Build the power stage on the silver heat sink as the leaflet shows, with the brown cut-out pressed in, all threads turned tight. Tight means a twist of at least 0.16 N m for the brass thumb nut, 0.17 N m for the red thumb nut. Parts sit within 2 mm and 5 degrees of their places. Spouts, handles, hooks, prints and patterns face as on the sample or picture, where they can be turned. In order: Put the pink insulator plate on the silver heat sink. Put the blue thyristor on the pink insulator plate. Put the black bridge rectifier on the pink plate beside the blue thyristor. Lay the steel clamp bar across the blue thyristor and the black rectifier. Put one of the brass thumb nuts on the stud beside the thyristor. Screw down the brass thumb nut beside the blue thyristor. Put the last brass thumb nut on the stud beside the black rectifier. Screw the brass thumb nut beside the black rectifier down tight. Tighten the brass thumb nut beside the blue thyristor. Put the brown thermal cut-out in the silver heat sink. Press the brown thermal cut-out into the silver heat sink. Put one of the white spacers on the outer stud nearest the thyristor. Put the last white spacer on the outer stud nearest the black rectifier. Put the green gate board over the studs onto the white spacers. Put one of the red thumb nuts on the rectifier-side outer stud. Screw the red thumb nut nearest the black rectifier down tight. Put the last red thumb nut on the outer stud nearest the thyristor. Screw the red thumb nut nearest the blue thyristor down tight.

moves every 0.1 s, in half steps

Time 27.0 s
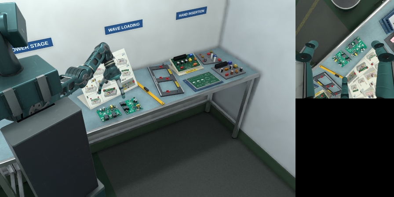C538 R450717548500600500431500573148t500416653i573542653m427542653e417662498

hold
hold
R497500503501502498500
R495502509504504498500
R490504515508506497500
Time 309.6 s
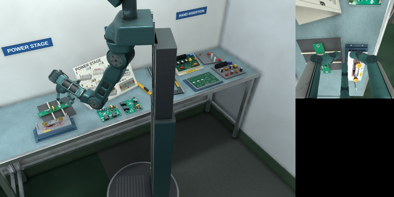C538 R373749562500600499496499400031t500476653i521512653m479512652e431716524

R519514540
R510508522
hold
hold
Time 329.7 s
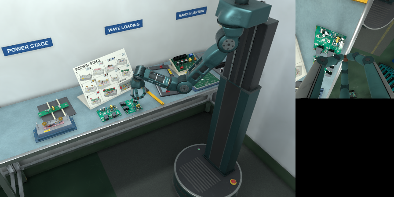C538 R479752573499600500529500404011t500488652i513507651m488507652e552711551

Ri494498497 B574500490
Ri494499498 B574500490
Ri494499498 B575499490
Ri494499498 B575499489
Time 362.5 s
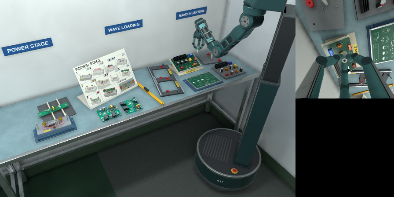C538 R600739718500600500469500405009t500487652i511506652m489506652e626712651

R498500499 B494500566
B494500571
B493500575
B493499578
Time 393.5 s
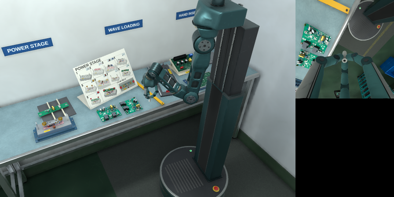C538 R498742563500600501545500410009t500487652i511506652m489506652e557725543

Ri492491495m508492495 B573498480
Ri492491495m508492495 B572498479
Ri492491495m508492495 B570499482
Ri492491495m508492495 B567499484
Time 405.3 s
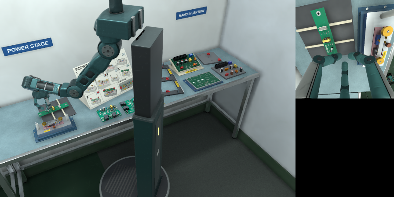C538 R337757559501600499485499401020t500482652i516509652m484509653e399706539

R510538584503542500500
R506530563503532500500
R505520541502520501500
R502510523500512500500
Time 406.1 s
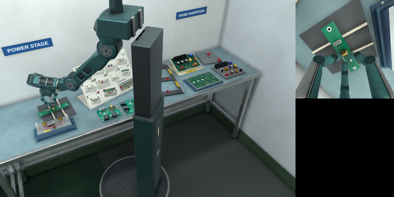C538 R339766578501600500455500411020t500482652i516509652m484509653e395701547

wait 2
R500502500t500497501i502501501m498501500
R500506500t500493501i505503501m495503500
R500512500502500501500t500494500i505503500
R500516500
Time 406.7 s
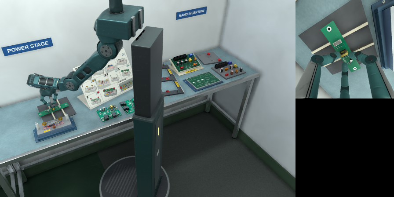C538 R339767578501600500455500411028t500477653i519511653m481511653e395701547

R500522500
R499526502
R499526502
R500520500
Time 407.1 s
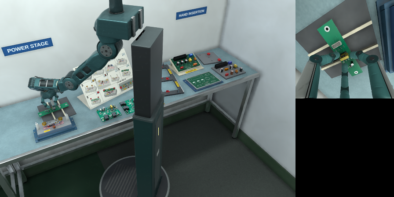C538 R339773578500600500455500411032t500476652i521512652m479512653e394700547

R500512500
R500508500
hold
hold
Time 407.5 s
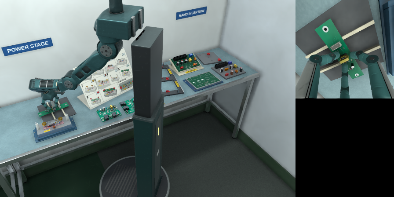C538 R339775578500600500455500411032t500476652i521512652m479512653e393699548

hold
Rt500505500i496498500m505497500
hold
Rt500505500i496498500m505497500
Rt500505500i496498500m504498500
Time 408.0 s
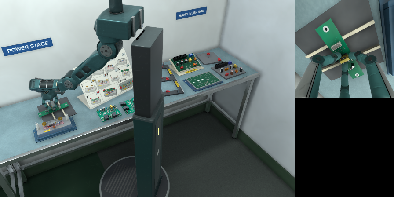C538 R339775578500600500455500411024t500480652i518510652m483510653e393699548

Rt500501500i498499500m502499499
Rt500506497i493496496m509495495
Rt500512494i485492492m516491491
Rt500516492i481489489m521488488
R500494500500500503500m520488488
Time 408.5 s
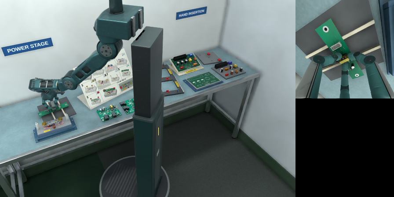C538 R339775578500600500455500411019t500482652i515509652m485509652e393699548

R500486500500500506500t500513494i486492492m517490490
R501472498504500511500t500510495i489494494m514492492
R503458500509500521500
R505450497512502532500
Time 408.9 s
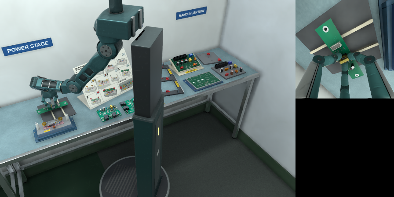C538 R339769578491600504455499411019t500482652i515509651m485509652e401706545

R506448492513510540500t500512494i487492493m516491491
R508448488511520543500t500514493i485491491m517489489
R509452484505528541500t500515492i483490490m519488488
R507460482496532539500m519488488
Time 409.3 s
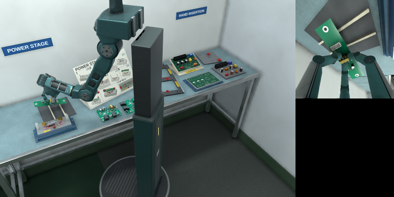C538 R340758576463592514445491417019t500482652i515509651m485509652e415716541

R507468482492534538500t500515493m519488488
R507476482489534538500m519488488
R508480481486534538500
R507482480483534535500
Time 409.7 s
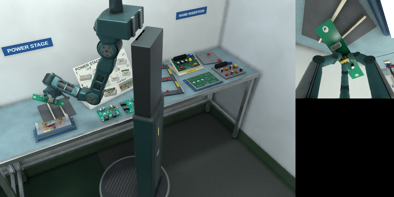C538 R341752572443580519432467435019t500482652i515509651m485509652e424720538

R508486478477534533500
R507488480473532532500
R508490481470532529500
R510490479467532527500
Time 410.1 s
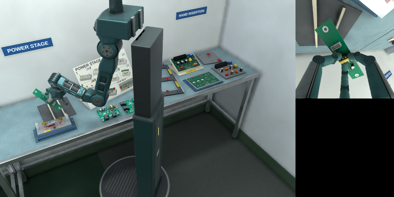C538 R342749567430568521430440461019t500482652i515509651m485509652e431722537

R508492478465532525500
R508492478463530521500t500510495i489493494m513491492
R507492477461528522500i489493494m513491492
R508496478459528520500i489493494m513491492
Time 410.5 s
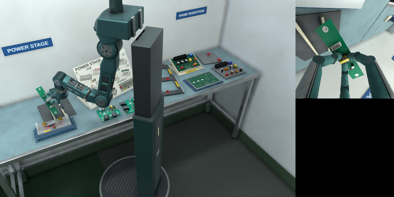C538 R344747562424561520437422496019t500482652i515509651m485509652e436724537

R508496478459528517500i489493494m513491492
R508494478457528513500t500512494i487492493m515490491
R507494477455528506500t500514494i485491492m517488490
R507494477455528504500t500515492i484490490m519487488
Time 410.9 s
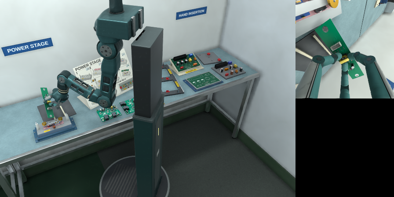C538 R346746557422560518448422534019t500482652i515509651m485509652e440724537

R505494478455528504500i484490490m519487488
R505494478455528501500i484490490m518487488
R507494480454530498500t500515493m519487489
R507494477456530496500i484490491m519487489
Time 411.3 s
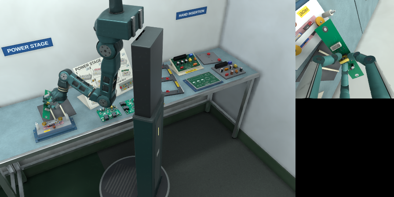C538 R347745553425564514458436565018t500482651i515509651m485509652e440724538

R507494477458530493500m518487489
R505494478458532491500m518487488
R505494478459534489500m518487488
R507496480463534484500m518487488
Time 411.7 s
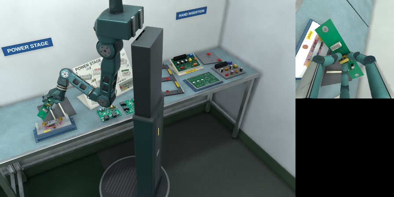C538 R349744547433573510477467591018t500482652i515509651m485509652e439724538

R504496480466532479500m518487488
R503496481467534477500m518487488
R504498480470536477500m518487488
R504500480471536475500m518487488
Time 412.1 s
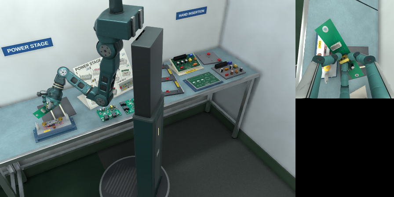C538 R350743543448585506498492600018t500482652i515509651m485509652e435723539

R504500480474538475500m518486488
R506502481478538473500m518486488
R504502483481538470500m518486488
R503504484483538467500m518486488
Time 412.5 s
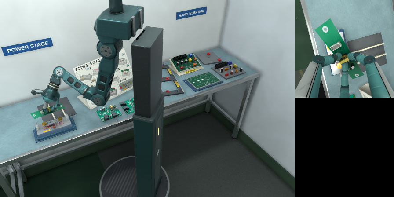C538 R352744539467595502526507596018t500482652i515509651m485509652e431722539

R501508483489534464500m518486488
R502512486493530465500m518486488
R500514487495528469500i484490491m518486488
R501516490497522479500i484490491m518486488
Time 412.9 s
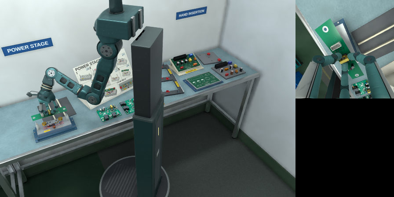C538 R352746535493600500550503587018t500482652i515509651m485509652e423720539

R502518494499512486500i484490491m518486488
R503516497501506493500i484490491m518486488
Ri484490491m518486488
R500502500500500500500i484490491m518486488
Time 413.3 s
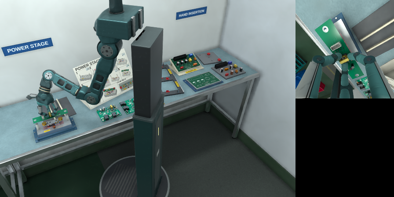C538 R353750534500600501556500583018t500482652i515509651m485509652e422719539

Ri484490491m518486488
Ri484490491m518486488
Ri484490491m517486488
Ri484490491m517485488
Ri484490491m517485488
Ri484490491m517485488
R500502500498500499500i484490491m517485488
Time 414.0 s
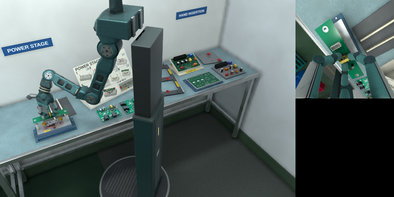C538 R353750535500600500555500583018t500482652i515509651m485509652e422719539

R502510501496502499500i485490491m517485488
R502514501496502499500i485490491m517485488
R501514498i485490491m517485488
R500510500498500499500i485490491m517485488
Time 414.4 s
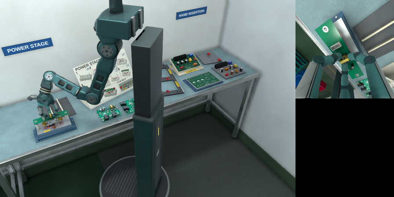C538 R353752534501600498556501583018t500482652i515509651m485509652e423720539

R500510500t499515492i485490491m517485488
R500506500t499515492i485490491m517485488
Rt499515492i485490491m517485488
R500500500t499515492i485490491m517485488
Rt499515492i485490491m517485488
Rt499515492i485490491m517485488
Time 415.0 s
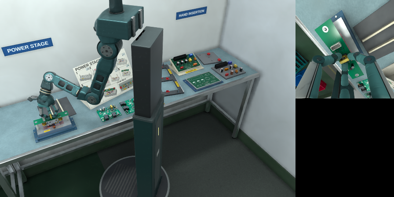C538 R353754535501600498556501583018t500482651i515509651m485509652e423720539

R500502500t499515492i485490491m517485488
R500508500t499515492i485490491m517485488
R500512500t499515492i485490491m517485488
R500514500t499515492i485490491m517485488
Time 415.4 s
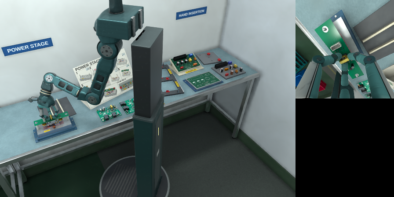C538 R353755535501600498556501583018t500482651i515509651m485509652e423720539

R500510500t499515492i485490491m517485488
Rt499515492i485490491m517484488
Rt499515492i485490491m517484488
R500500500t499515492i485490491m517484488
Rt499515492i485490491m517484488
Rt500508497i492495496m509492495
Rt500500501i499500500m501500500
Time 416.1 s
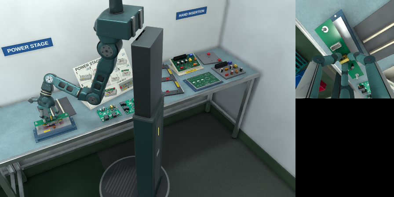C538 R353757535501600498556501583019t500482651i515509651m485509652e424720539

Rt500499500i501500500m499500500
Rt500499499i501501500m499501500
Rt500499499i502501500
Rt500498499m498501499
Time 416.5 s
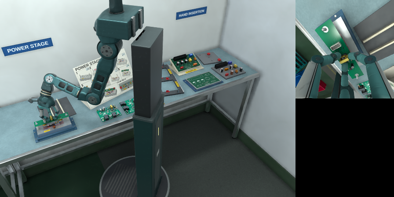C538 R353756535501600498556501583024t500480652i517510652m483510653e424720539

Rt500494500i504503500m494503499
Ri505503501
Rt500497501m496502501
hold
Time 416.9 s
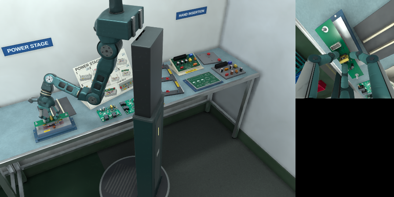C538 R353756534501600498556501583035t500474652i522512652m478513652e424720539

R500494500
R500484500
R503468503502500501500
R509450508502502501500
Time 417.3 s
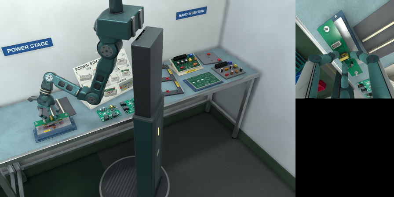C538 R353753535500600498556501583036t500474652i522513653m477513653e423720539

R530444523502510501500
R558450546501522498500
R580470566501532498500
R592492573501538498500
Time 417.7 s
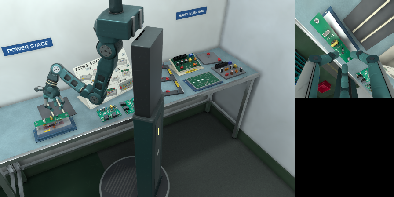C538 R364743544500600499567501574036t500474652i522513653m477513653e429722541

R597508577501542498500
R597512577501544498500
R595512576501548498500
R595512576501552498500
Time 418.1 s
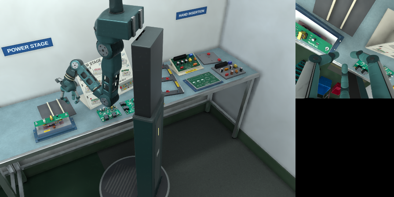C538 R385744560499600499588501548036t500474652i522513653m477513653e445725539

R597514577501556498500
R597514580501560498500
R596512579501564498500
R596514579503564497500
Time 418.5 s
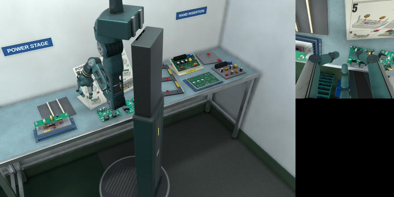C538 R405747577499600499600501506036t500474652i522513653m477513653e454726533

R596514579503564497500
R596514579501564498500
R588512572501560498500
R576510562501550496500
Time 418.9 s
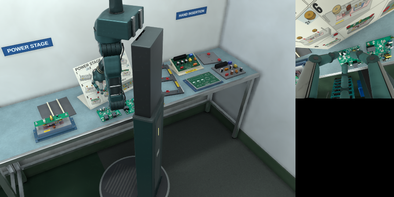C538 R423749591498600499594501466036t500474652i522513653m477513653e454726531

R558508549501536496500
R538506532501522498500
R521504518501512498500
R508500506501506498500
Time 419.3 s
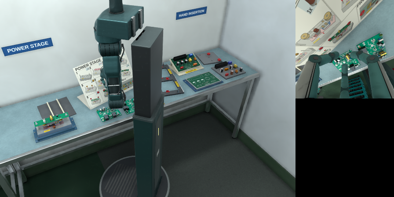C538 R434751600499600499583500444036t500474652i522513653m477513653e454726534

hold
hold
hold
B499500503
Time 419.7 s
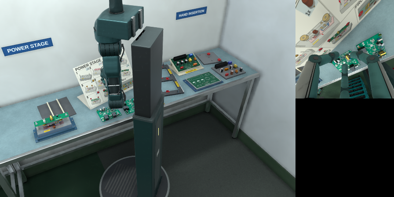C538 R434750601500600500582500443036t500474652i522513653m477513653e454726534

B496500512
B492500524
R501500498 B488500535
B484499544
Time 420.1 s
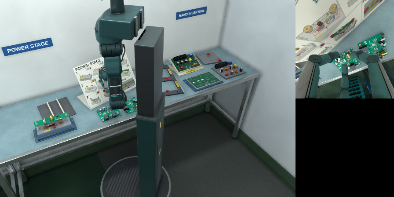C538 R432751598500600500585500448036t500474652i522513653m477513653e456726531

B481499553
R501500498 B479499558
B478499564
B477499567
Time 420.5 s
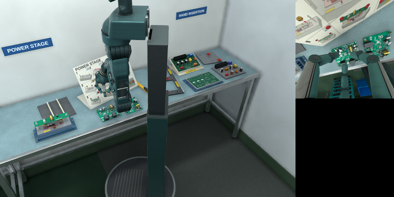C538 R428751585500600500595500467036t500474652i522513653m477513653e465726526

B476499569
B477499568
B479499564
B480499560
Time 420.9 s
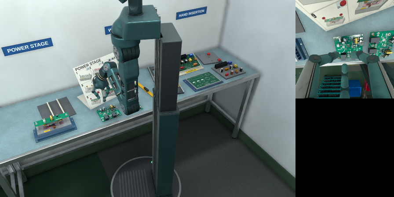C538 R427751572500600500599500489036t500474652i522513653m477513653e475726522

R497500500 B482499553
B486500543
R499500502 B490500533
B494500523
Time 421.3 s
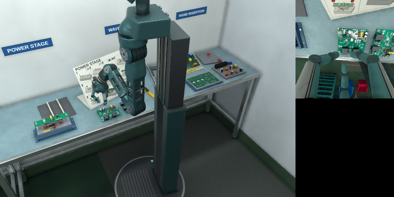C538 R427751564500600500600500501036t500474652i522513653m477513653e482726521

B498500512
R499500502 B498500505
B493500503
B487500503
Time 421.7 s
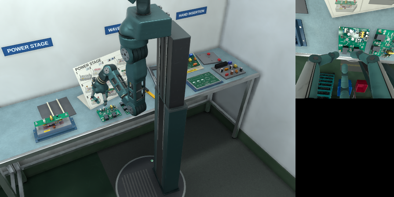C538 R427751563500600500600500504036t500474652i522513653m477513653e484726521

B481500502
B475500501
B469500500
B464500499
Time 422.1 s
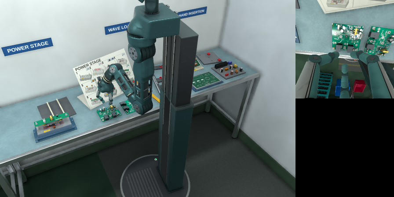C538 R437751565500600500600500506036t500474652i522513653m477513653e494726524

B460501500
B455501501
R503500500 B450501504
B445501506
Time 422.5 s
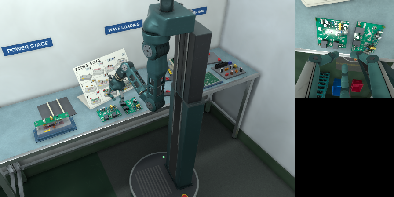C538 R455751570500600500600500508036t500474652i522513653m477513653e512726530

B442501507
B439500508
B436500510
B433500509
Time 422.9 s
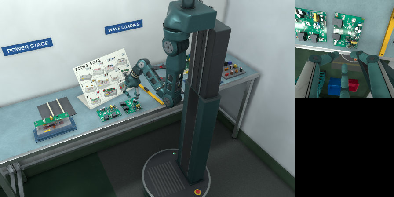C538 R479751578500600500600500510036t500474652i522513653m477513653e537726539

B431500510
B429500511
B427500511
B426500511
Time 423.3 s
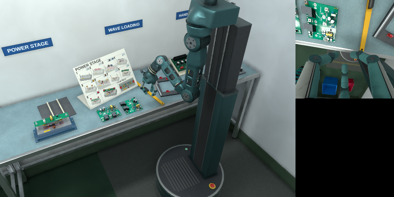C538 R507751587500600500599500513036t500474652i522513653m477513653e566726550

B426500512
B426500512
B426499511
B427499511
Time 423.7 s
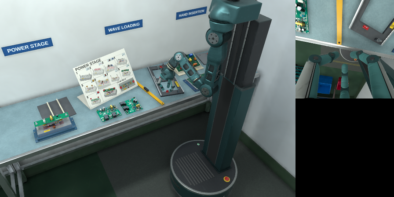C538 R535751597500600500599500516036t500474652i522513653m477513653e596726562

B428500510
B430500509
B432499510
B435499510
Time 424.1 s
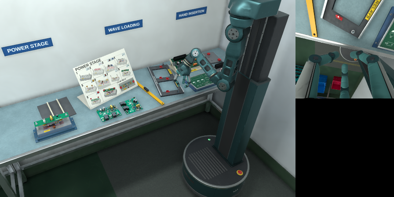C538 R562751608500600500598500519036t500474652i522513653m477513653e623726575

B438500508
B442500507
B445500509
B449499508
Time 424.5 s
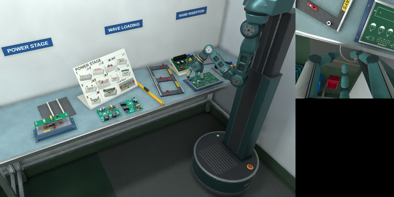C538 R584751618500600500598500521036t500474652i522513653m477513653e646726586

B454500507
B458500505
B463500505
B469500505
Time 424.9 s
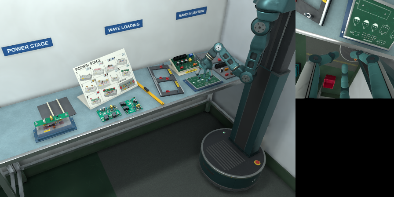C538 R600751625500600500597500523036t500474652i522513653m477513653e663726594

B474500504
B480500503
B486500502
B491500501
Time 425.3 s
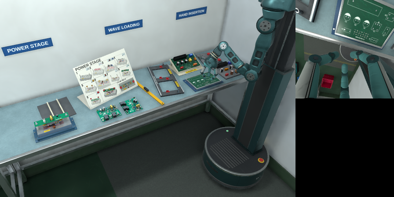C538 R608751629500600500597500524036t500474652i522513653m477513653e671726599

B496500500
B500500494
B503500485
B504500474
